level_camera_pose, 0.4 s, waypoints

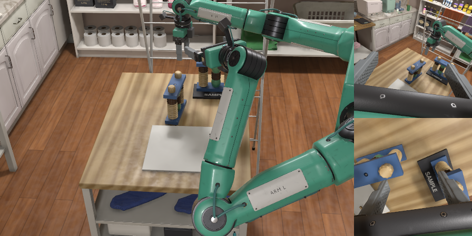R -4 910 1748, -1 100 0, 34 1 94, 80. L 65 598 1187, -41 20 89, 91 -2 42, 110. Base. Camera 1135, -2 58 82, 100 3 0
R499727687499600500534501594080 L516650547459520589591498542110 B500500500

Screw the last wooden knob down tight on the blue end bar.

R503726696499600500534500594080
